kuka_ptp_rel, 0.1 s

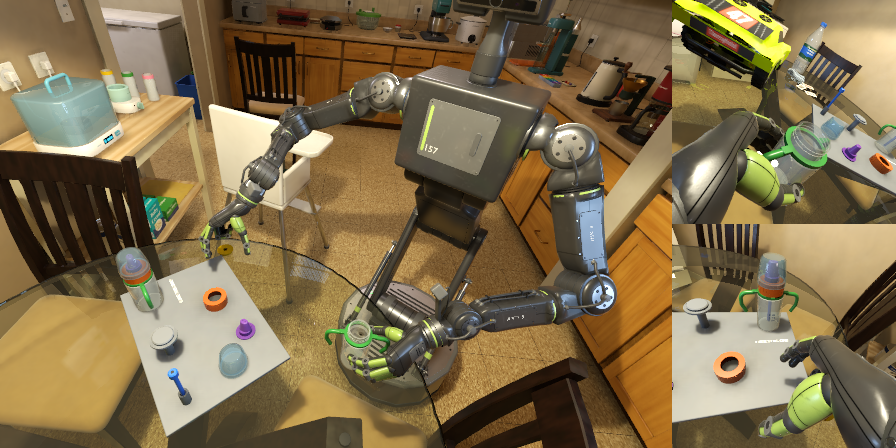R joints 18 61 -32 106 27 -58 93, 515 -366 83, 30 33 -90, 72 -70 -1, 82, tips 15 -3 125, 24 93 126, 6 94 126, -10 40 66, -21 39 60. L joints 18 34 -48 98 9 -17 103, 503 45 59, 24 -87 -42, -97 -26 0, 53, tips 15 -13 124, 21 -81 125, 4 -81 125, -12 -78 121, -28 -76 109. Torso joints 424. Base. Camera 855 182 693, -65 -42 -64, -60 80 8

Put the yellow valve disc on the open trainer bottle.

R: PTP_REL {A1 1.18, A2 0.62, A3 -0.85, A4 -0.28, A5 0.70, A6 -2.89, A7 -2.28}
R: GRIP(76.5)
R: SET_ring({ring_x 0.0, ring_y 0.1, ring_z 1.7})
R: SET_little({little_x 0.5, little_y -1.0, little_z 0.0})
L: GRIP(38.2)
